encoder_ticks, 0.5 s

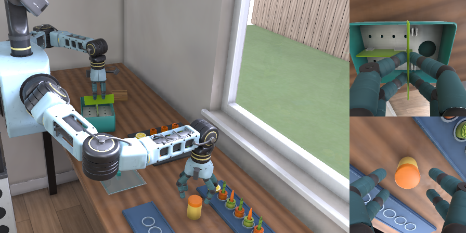R joints 45 77 -45 87 81 -90 51, 448 -494 91, 0 1 -100, 71 -70 -1, 60, tips 19 -38 131, 19 38 131, -19 38 131, -19 -38 131. L joints 81 64 -81 129 -93 93 -41, 373 209 136, 1 0 -100, -27 -96 0, 0, tips 18 7 130, 19 -6 130, -19 -6 131, -19 7 131. Torso joints 721. Base. Camera -103 -1266 856, 45 76 -47, 88 -48 6
2556,2925,1541,3037,2973,1021,2624,60,19,-38,131,19,38,131,-19,38,131,-19,-38,131,2973,2782,1124,3520,993,3105,1581,0,18,7,130,19,-6,130,-19,-6,131,-19,7,131,721,0,0,2048

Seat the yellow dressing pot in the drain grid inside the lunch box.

2555,2925,1541,3037,2974,1022,2624,60,19,-38,131,19,38,131,-19,38,131,-19,-38,131,2962,2766,1118,3541,985,3098,1618,0,18,-11,120,19,21,112,-19,24,111,-19,-23,111,721,0,0,2048
